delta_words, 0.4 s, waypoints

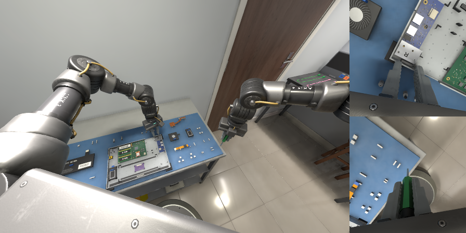R 264 526 325, 0 100 0, 92 0 -39, 16. L -124 632 424, 6 99 -13, -83 -2 -56, 21. Base. Head 14 48. Camera 693, 0 74 67, 100 0 0

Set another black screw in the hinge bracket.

R left 1 tipaway 0 close 15 L left 11 away 24 tipaway 2 ccw 39 tipleft 6 close 12 B500500501 E499500
